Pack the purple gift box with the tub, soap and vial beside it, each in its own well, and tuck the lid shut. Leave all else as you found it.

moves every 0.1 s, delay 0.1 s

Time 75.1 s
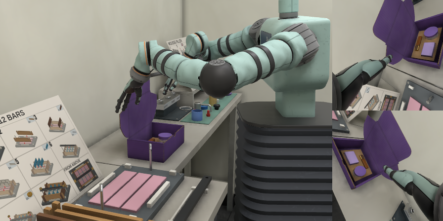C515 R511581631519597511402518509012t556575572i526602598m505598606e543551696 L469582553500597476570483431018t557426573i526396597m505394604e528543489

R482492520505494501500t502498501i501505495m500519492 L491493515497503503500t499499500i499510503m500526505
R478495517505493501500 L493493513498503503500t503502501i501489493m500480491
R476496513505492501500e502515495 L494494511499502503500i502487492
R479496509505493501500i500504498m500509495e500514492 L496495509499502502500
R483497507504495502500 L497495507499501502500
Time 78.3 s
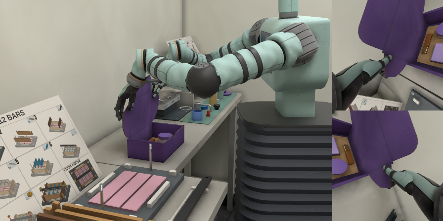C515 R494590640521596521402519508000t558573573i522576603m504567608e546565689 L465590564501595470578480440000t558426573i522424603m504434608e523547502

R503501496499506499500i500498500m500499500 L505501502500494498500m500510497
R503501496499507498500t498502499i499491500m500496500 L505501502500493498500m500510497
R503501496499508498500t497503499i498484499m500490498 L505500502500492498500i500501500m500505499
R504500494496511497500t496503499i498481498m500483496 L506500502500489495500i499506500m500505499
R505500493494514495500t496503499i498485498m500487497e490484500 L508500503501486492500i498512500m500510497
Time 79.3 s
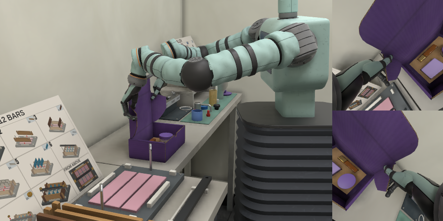C515 R497592630538591481423542548000t556575572i519548599m504538598e540555689 L474592569541590489589457484000t558427573i519448600m504461599e520544508

R505500488485521498500t495503499i499495496m500506503e507511502 L512500506510479489500t496497499i499508496m500499500
R506502487484521502500t494504499m500506503 L512501506513479492500t495497499i499508495m500497501e505510493
R507504486486520507500t494504499i500500499m500506502 L514503505515480495500t494496499m500495502
R510507488491515511500i501501500m500505502 L515507501514484502500i500504497m500495502
R513510491496510515500t493504499i501502501m500504501 L515510498513489509500i500501499m500495502
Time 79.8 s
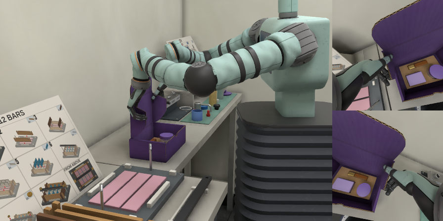C515 R500594623519585452436548560000t558574571i518547596m504547602e546563691 L481594573547586522588452502000t560428572i518454596m504457600e524549502

R514513493501506516500t493504499m500503501e520530497 L514512495511494512500t493495499i500499500m500495502
R513514494503504517500t493504499i500502501m500502501e520531494 L512514494509497514500i500498501m500496502
R511515496504502517500t494504500m500502501e520526496 L510515494508498516500m500497501
R510516497506501517500t495504500e520523496 L509516495507499516500i501498501m500498501
R509517497506501517500t496503500e525527492 L508517495507499516500m500498501
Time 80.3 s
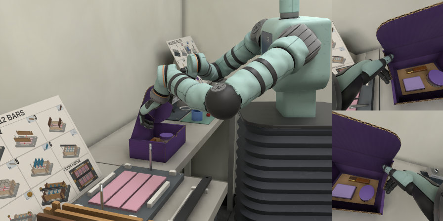C515 R506602619488590458428521566000t560572572i518548597m504550603e556577689 L487601572520590538598479500000t561429572i518453596m504451603e537562489

R509518497505501517500i501502501m500501500e530530491 L508518495508499516500t493495499i501498501
R508518498505501517500t495504500e531527492 L507518496508499516500t494495500
R507517498506500517500t495504500e528521494 L506517497507499516500m500499500
R506514499505500515500t495504500e523515496 L505514497506500514500t494496500
R504511500503501511500e518510498 L504511498505500510500t494496500
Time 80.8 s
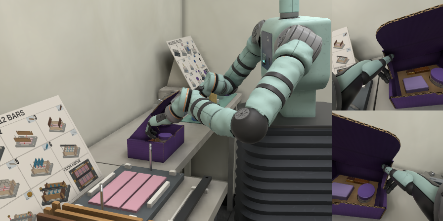C515 R508611618460586469426490566000t563571572i519550598m504551603e570590684 L490611570492586550600510499000t562430572i519450597m504449603e553576484

R502505500501500506500e511505499 L502505499503499506500
R501501501t494504500e504501501 L501501499
Re501500502
hold
hold
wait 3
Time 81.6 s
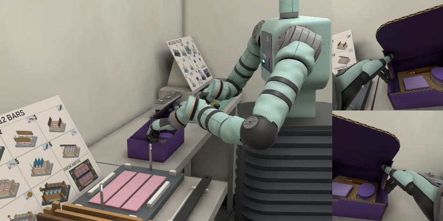C515 R508612618457585469426487566000t562571572i519550598m504551603e572591684 L490612570489585551599513500000t562429572i519450597m504449603e556578484

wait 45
L500499498497503501500
L500498496493506503500
L502497495490508504500
L504495495490509502500t496497500
L508490494495506492500
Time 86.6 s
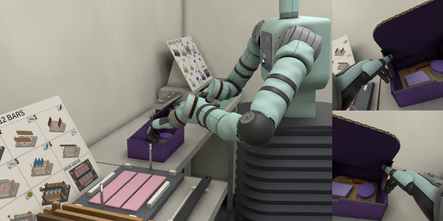C515 R508612618457585469426487566000t562571572i519550598m504551603e572591684 L491611568493591540598514486000t558426572i519450598m504449603e553573481

L513487494500502483500
L515486495502500479500
L513485493502500478500
L506484483501503480500
L496482476500507482500i500499500
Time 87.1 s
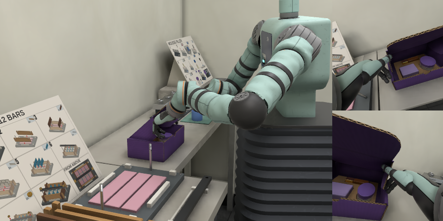C515 R508612618457585469426487566000t561571572i519550598m504551603e573591684 L498604561528587541596477483000t557426572i519450597m504449603e546558476

L478476490499511487500
L462471511498513492500
L458470526496512494500
L464473536496511496500
L486484546498507498500
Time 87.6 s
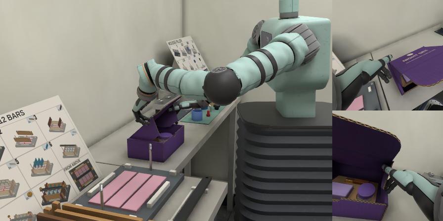C515 R508612618457585469426487566000t561571572i519550597m504551603e573591684 L481591569547583529586463465000t557426572i519450597m504449603e528547491

Rm500501501 L507495553499503500500
L516502551
R501500501500500500500 L517504544
R502499501503498499500t496503500e503502499 L516506530
R503499502506495498500e505503497 L513508516
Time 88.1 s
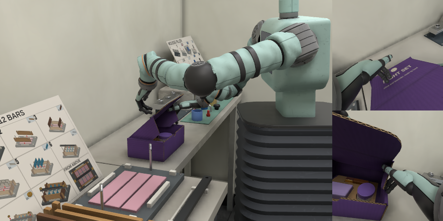C515 R509612618458586471425486565000t561572572i519550598m504551603e573591684 L487593593548583527585462464000t557426572i519450597m504449603e521548507

R504498502510493496500 L508505506
R506495502510492495500
R511490498500494492500
R515486495489498489500
R517485493484501487500e510506496 Lm500499500
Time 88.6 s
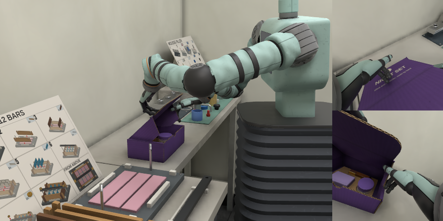C515 R514609618473591469417495556000t558574572i519550598m504552604e575593683 L488594595548583527585463463000t557426572i519450597m504449603e521549507

R517485491484502487500
R516483484485501489500
R515481475487501490500
R513479462491501493500
R510478453494500497500
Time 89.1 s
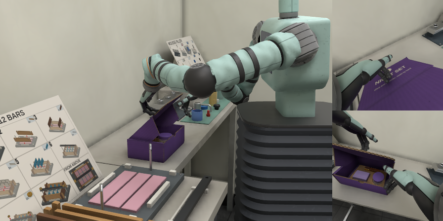C515 R522599605490584446421526555000t557574572i519550598m504552604e578600667 L489594595548583527585463464000t557426572i519450597m504449603e522549507

R509479453496500499500
R508481458497500499500 L502500500
R506485469 L503504500
R505490481499500500500e495498480 L505508499
R503495491 L506509499
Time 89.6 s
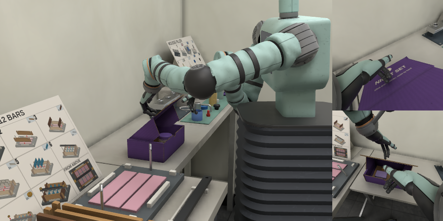C515 R526591585492581442421530554000t557574572i519550598m504552604e578602641 L489596594548583527585463463000t557426572i519450597m504449602e522550507

R501498498499500500500 L505509500
L503506500
hold
hold
hold
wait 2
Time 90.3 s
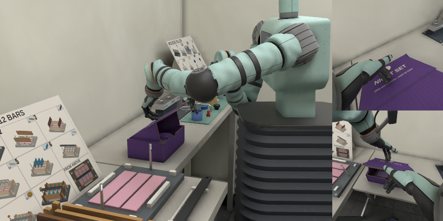C515 R526591585492581442421531554000t557574572i519550598m504552604e577602640 L490599594548583527585463463000t557426572i519450597m504450602e523552507

R501499501
hold
hold
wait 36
R495505502
R489510504
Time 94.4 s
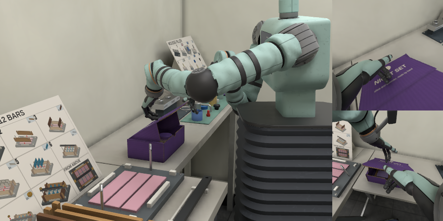C515 R525592585492581442421531554000t557574572i519550598m504552604e576602643 L490599594548583527585463463000t557426572i519450597m504450602e523552507

R491512505
R496511503 L500498501
R499506501 L497493503
L491490506500501501500
L479500512500502501500
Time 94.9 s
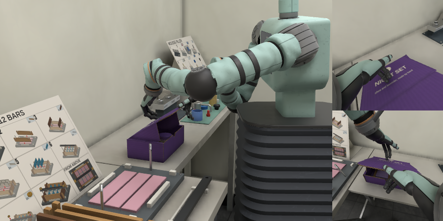C515 R522597586492581442421531554000t558574572i519550598m504552604e572601650 L488597595548584527585463463000t557426572i519450597m504448603e522551508

L469512519500503502500
R500499501 L464520523500503503500
Re497498503 L466525523500502503500
L479530517500502502500
L493532509500501502500
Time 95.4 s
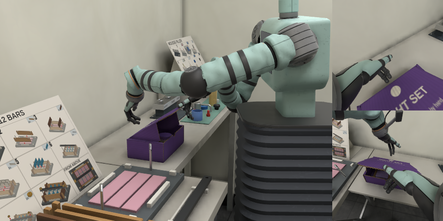C515 R522597586492581442421530554000t558574572i519550598m504552604e572600651 L471609606548584524583464458000t557426572i519450597m504448603e520555531

L505523502
L511510498
R503502499 L509503497
R504506500500498500500
R504507500500497500500 Lm500502500
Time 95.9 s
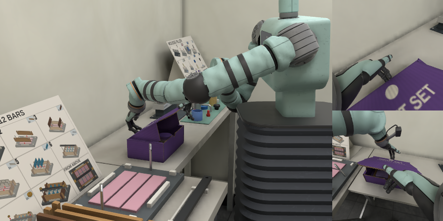C515 R523599586492581442420530552000t559574572i519549597m504552604e572600653 L474616606546585524584466458000t557426572i519449597m504447604e522559531

R504507500
R504508500500498499500
R502508501500498499500
R500508501 Li500501500
R498509501e500500507 Lt499500500m500503499
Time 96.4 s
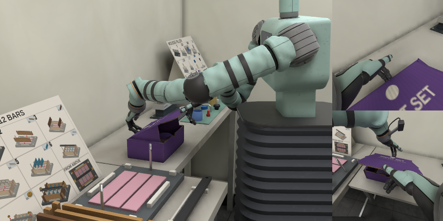C515 R524602586493581442419530550000t559574571i519548597m504552604e572600657 L474616606546585524584466458000t557426572i519449598m504446604e522559531

R493509503e501500506 Lt498499500m500504499
R489509505e500499506 Li499503499
R486509506e496498508 Lt497498499i499505498m500507498
R484509506499499497500e493497509 Lt497498499i499509497m500511496
R487508504497501494500e495498503 Lt497498499i499509497m500512496
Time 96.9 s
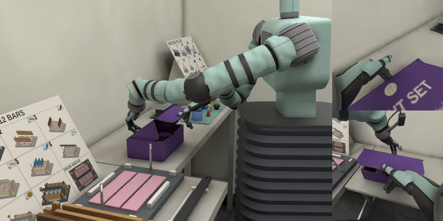C515 R519607588494580441419531550000t561573571i519548597m504552604e572599661 L473616606546585524584466458000t553424572i519451597m504448604e522559531

R491505501495503491500e498499497 Lt497498499i499505499m500508497
R494502500494504490500 Li499502500m500505498
R494500500495506491500 Li500499500m500502499
R493499500495506492500e495499495 Lt499499499i500499500m500501500
R493498500495505493500e492497499 Li500499500
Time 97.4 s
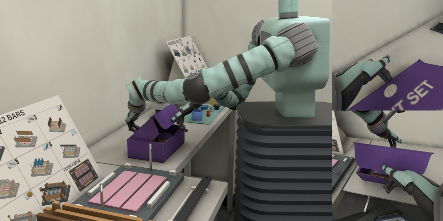C515 R515609588500575434429546553000t559572573i519550598m504552604e571599659 L474616606546585524584466458000t551422571i519452597m504448604e522559530

R500494499498504496500e496499496 Lt501500500i500499500m500501499
R509489497e501501492 L501499500t502501501
R512487495 L496495502t503502501m500501500
R511487496 L492488504
R506491498 L496477501t502502501
